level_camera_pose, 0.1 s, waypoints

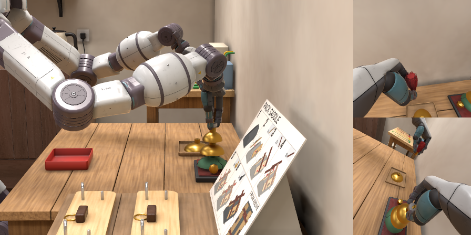R 120 411 1780, 1 100 -1, 32 1 95, 19, tips 22 36 153, 34 74 154, 9 77 154. L 114 335 2084, 9 91 -39, -98 1 -21, 0, tips 22 -44 152, 24 -74 154, 9 -56 79. Base. Camera 590, 0 22 98, 100 0 0
R530603695501600499532501595019t500500500i500500500m500500500 L528584771509591461402501479000t500500500i500500500m500500500 B500500500

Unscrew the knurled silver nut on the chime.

R530603695500600500488500599005t501513497i499494499m499494498 L529584771509591460402501480000t503481493i504521493
